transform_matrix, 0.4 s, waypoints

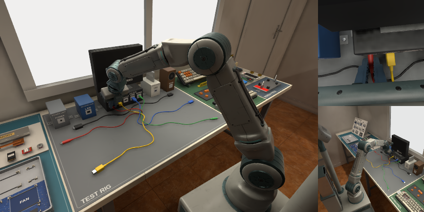R 637 287 45, 42 5 -91, 11 -99 0, 10. Camera -74 477 505, 71 -45 -54, -51 -86 4
matrix: 0.902 0.109 0.418 0.637 0.097 -0.994 0.049 0.287 0.421 -0.004 -0.907 0.045; gripper: 0.010

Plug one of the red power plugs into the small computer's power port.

matrix: 0.901 0.109 0.420 0.635 0.099 -0.994 0.046 0.288 0.422 0.000 -0.906 0.044; gripper: 0.033
